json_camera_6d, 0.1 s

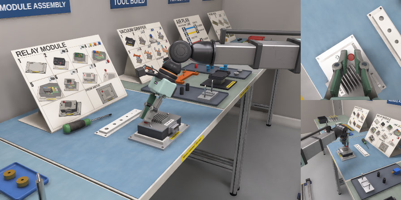R -12 52 887, -45 89 10, -46 -32 83, 15. Camera 446, -1 -93 -37
{"arm": {"position": [-0.012, 0.052, 0.887], "rotation": [-0.765, -0.327, -0.555, -0.461, -0.323, 0.826], "gripper": 0.015}}

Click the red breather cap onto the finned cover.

{"arm": {"position": [-0.013, 0.052, 0.887], "rotation": [-0.763, -0.330, -0.556, -0.460, -0.326, 0.826], "gripper": 0.000}}
